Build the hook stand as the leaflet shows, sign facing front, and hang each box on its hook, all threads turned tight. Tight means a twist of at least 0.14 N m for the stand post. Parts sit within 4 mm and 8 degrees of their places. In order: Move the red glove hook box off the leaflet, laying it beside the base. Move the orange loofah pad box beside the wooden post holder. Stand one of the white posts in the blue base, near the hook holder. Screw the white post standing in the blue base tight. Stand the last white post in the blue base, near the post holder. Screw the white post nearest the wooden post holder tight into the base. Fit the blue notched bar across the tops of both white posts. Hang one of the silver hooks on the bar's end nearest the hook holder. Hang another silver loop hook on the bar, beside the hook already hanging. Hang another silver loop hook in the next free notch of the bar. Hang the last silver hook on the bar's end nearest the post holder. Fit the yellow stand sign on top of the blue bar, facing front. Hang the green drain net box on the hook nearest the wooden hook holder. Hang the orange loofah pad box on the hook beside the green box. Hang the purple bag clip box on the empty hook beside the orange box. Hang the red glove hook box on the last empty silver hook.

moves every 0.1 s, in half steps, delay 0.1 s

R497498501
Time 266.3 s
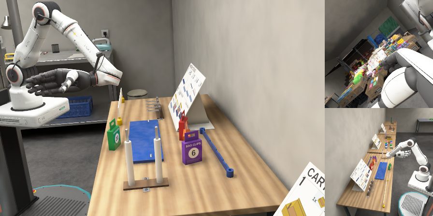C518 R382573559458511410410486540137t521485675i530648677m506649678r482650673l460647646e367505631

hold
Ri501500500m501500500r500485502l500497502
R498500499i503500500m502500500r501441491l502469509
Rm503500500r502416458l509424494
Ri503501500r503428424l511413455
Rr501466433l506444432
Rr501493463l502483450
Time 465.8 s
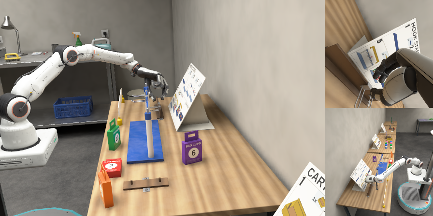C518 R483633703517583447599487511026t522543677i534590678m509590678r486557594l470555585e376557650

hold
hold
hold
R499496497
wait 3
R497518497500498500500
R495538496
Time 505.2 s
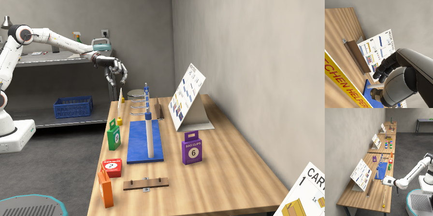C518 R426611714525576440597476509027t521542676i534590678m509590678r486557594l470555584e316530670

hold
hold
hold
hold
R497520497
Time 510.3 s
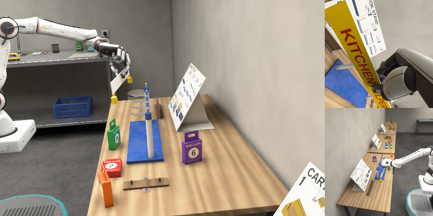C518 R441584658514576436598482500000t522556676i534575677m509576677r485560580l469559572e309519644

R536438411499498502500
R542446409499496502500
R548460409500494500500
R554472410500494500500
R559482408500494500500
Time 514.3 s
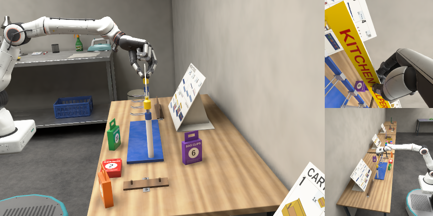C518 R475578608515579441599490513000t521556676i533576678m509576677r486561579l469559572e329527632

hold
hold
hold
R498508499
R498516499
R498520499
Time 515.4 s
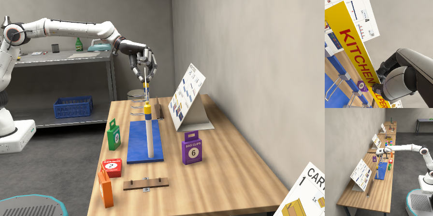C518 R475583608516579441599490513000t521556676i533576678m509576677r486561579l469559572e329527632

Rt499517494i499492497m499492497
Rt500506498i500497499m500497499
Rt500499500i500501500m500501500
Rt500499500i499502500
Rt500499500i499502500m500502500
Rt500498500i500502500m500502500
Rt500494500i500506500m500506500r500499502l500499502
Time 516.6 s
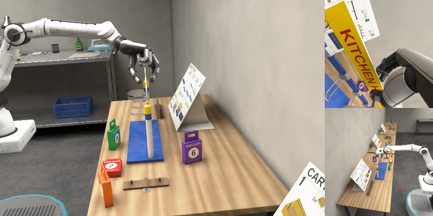C518 R475583608515579441599490513041t521536677i534597678m509598678r486558587l469556578e329527632

Rt500481500i500518500m500518500l501499506
Rt500481500i500518500m500518500r500500503l501500503
Ri500513500m500513500r500500503
Rt500492500r500500503
Ri500503500r500500503
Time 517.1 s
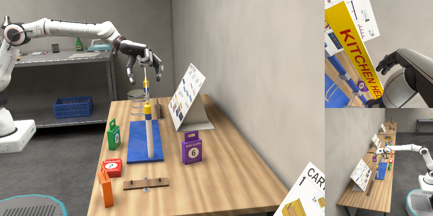C518 R475583608515579441599490513094t521509677i534624678m509624678r486558592l470556584e329527632

Rr500499502
R498494499
R496474499
R492454497503504497500
R479448495510514491500
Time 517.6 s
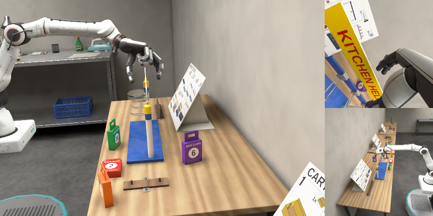C518 R475579608516579441599490513097t521507677i534625678m509625678r486557594l470556584e329527632

R467454491515520486500
R457460490518524483500
R452468486519526481500
R449478487518526483500
R445488488518526483500
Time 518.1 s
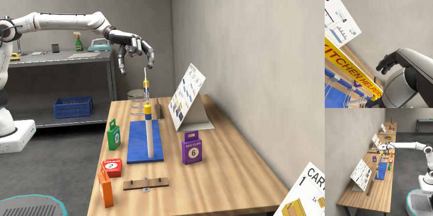C518 R464569605517586452596474487097t521507677i534625678m509625678r486557594l470556584e317521631

R443500487518528483500
R445508488517526482500
R449518489518526483500
R449522489518526485500
R451528488518526485500
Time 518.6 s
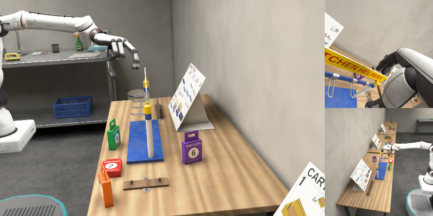C518 R452571603521590462585464462097t521507677i534625678m509625678r486557594l470556584e305517631

R455532489518528485500
R457536490518528485500
R461538491518526485500
R461540489518526483500
R466544488518526483500
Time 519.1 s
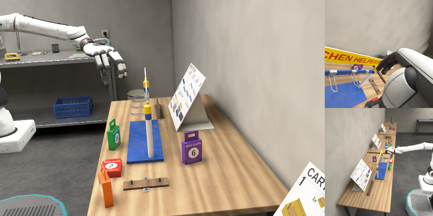C518 R440582600529592472564460434097t521507677i534625678m509625678r486557594l470556584e295515630

R467546491518526483500
R469548492518526485500
R472548490518526485500
R474548489518526483500
R473552491518526483500
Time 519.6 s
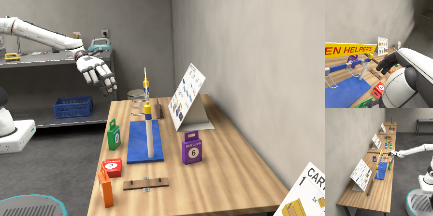C518 R433595598538590480539465415097t521507677i534625678m509625678r486557594l470556584e294515630

R475554492518526483500
R477554492518526483500
R478556490518526483500
R478558490520526484500
R480560491520528484500
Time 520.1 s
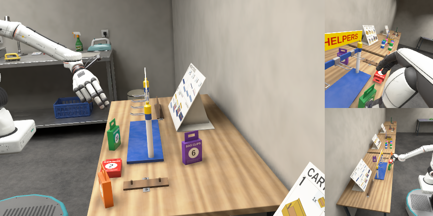C518 R428608596548587485514475404097t521507677i534625678m509625678r486557594l470556584e296515631

R480560491518528483500
R482560492518526483500
R482564492518524483500
R484564492518524483500
R487552494515520488500
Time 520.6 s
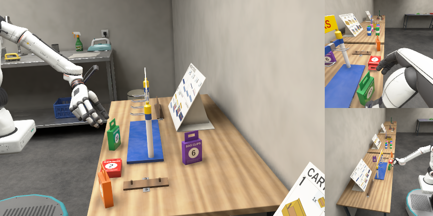C518 R423625593558580486487493401097t521507677i534625678m509625678r486557594l470556584e303516631

R493538496509514492500
R501528496505506497500
R508520496503502499500
R508510496
hold
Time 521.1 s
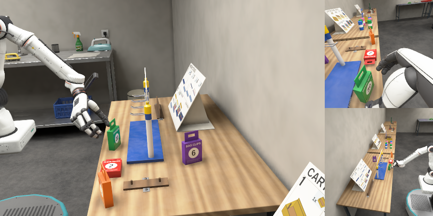C518 R424634592562577486477500403097t521507677i534625678m509625678r486557594l470556584e311518631

hold
hold
R515518492499500502500
R532538486499502504500
R539552484
R536548487499502502500
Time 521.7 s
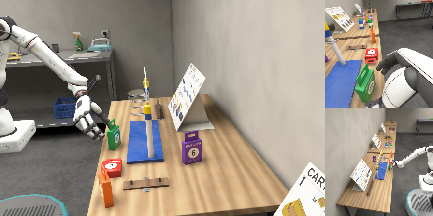C518 R429639590560579485477499403097t521507677i534625678m509625678r486557594l470556584e320522631

R528538493
R520524496
R510510497
R501502498
hold
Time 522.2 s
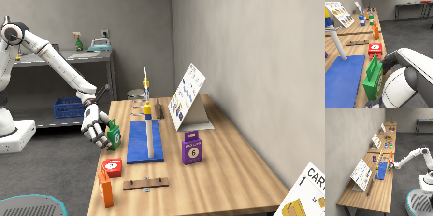C518 R435647589559579485476499403097t521507677i534625678m509625678r486557594l470556584e328526630

hold
Rt500503500i500497500m500497500
Rt500505500i500495500m500495500
Ri500495500m500495500
Rt500504500i500495500m500495500
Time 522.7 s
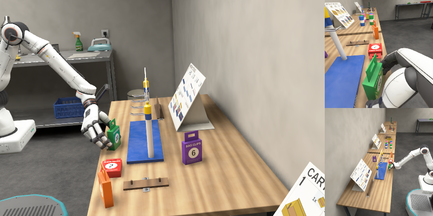C518 R434647589559579485476499403088t521511677i534621678m509621678r486557594l470556584e328526630

Rt500504500i500495500m500495500
Rt500504500i500495500m500495500
Rt500504500i500495500m500495500
Rt500504500i500495500m500495500
Rt500504500i500495500m500495500
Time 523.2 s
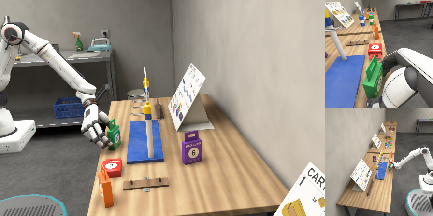C518 R434647589559579485476499403077t521516677i534614678m509614678r486557594l470556584e328526630

Rt500504500i500495500m500495500
Rt500501500i500499500m500499500
Rt500505500i500499500m500499500r500500498l500500499
Rt501510499i499498500m500498499r500500496l500500496
Rt501511499i499496500m500496499r500500496l501501496
R497496501t501511499i499494499m500494499r500500496l501501496
R500480506i500493499r500500496l501501496
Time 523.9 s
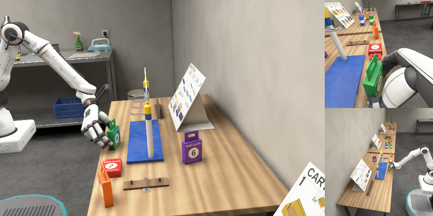C518 R434647589559579485476499403072t522519676i533612678m509612678r486557590l470556581e328526630

R503464516500498500500t500510499r500500496
R508462545500492500500r500501496l500501497
R514470572500486500500r500501496l500501497
R519472589500482500500
R519472593500480500500r499501496l500501497
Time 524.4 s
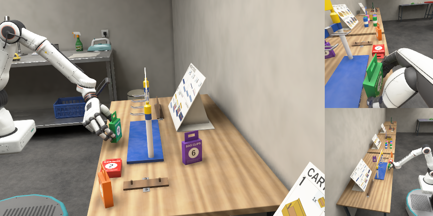C518 R437639601560579489483499401071t521519676i534611678m509611678r486557584l470558576e322523634

R520470596503478499500
R521472594503478499500
R522472590500480500500r500502499l500501499
R524472586500484500500
R519476570500486500500
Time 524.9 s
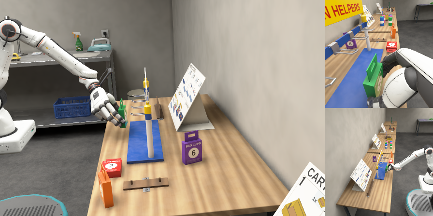C518 R442632627561579499501498400071t521519676i534611678m509611678r486559580l469559573e319522640

R514482551503490499500r499502499
R509488530503494499500
R505490523
R501494511500496500500
hold
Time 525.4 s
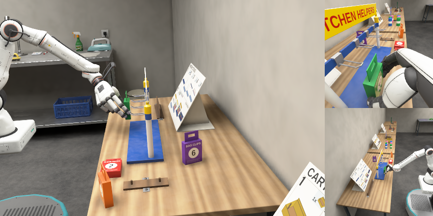C518 R446629638561579503507499400071t521519676i534611678m509611678r485561580l469560573e319522642

hold
hold
hold
hold
R511500498500502500500
R523502495499502502500
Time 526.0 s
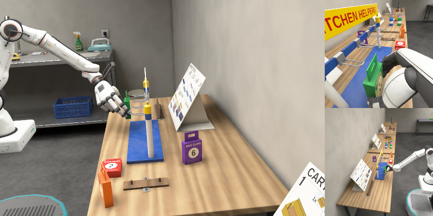C518 R446629638561579504508499400071t521519676i534611678m509611678r485561580l469560573e320523642

R529502495
R526500498
R523502501
R521502501
R521504501
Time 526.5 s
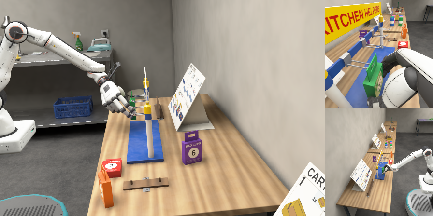C518 R453630638560580503507499400071t521519676i534611678m509611678r485561580l469560573e325525643

R521502501
R521502501
R519500500
R519498500
R515500499
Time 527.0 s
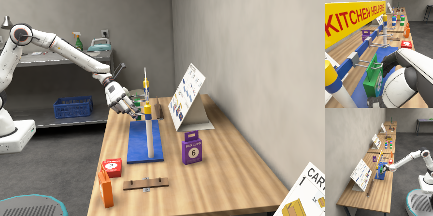C518 R459631639560580503507498400071t521519676i534611678m509611678r485561580l469560573e331529644

R511502499
R504504499
hold
hold
hold
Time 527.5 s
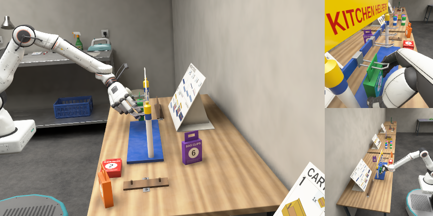C518 R462632639560580503507498400071t521519676i534611678m509611678r485561580l469560573e332530644

hold
Rt501505500i500497500m500497500
Rt499500500i500499500m500499500
Rt500499500i500501500m500501500
Rt500499500i500502500m500502500
Rt500499500i500503500m500503500
Rt500498500i500503500m500503500
Rt500495500i500506500m500506500r500499502l501497503
Rt500497500r500497509l500498504
Rt500499500r500499507l501497508
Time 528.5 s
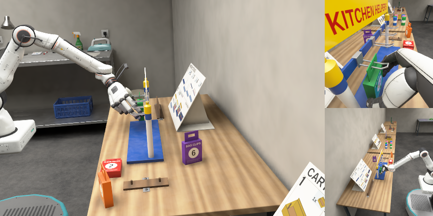C518 R462632639560580503507499400082t521514677i534617678m509617678r485560581l469558574e332530644

Rr500499504l501499504
R484488499r500500503
R459470497r500500503l501500502
R436452489r500500503
R425442472501496498500r500500503l500500502
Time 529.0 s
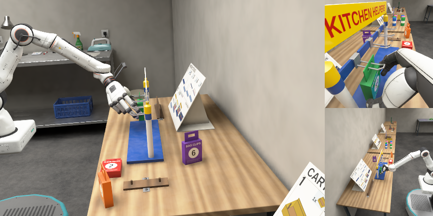C518 R456628638561579503507498400084t521514677i534619678m509619678r485558589l469556580e324525642

R429444448502494501500r500500503l500500502
R442454423504494501500l500500502
R459464404503494503500r500499502l501500502
R470470395505494504500
R478472391504494506500l501499501
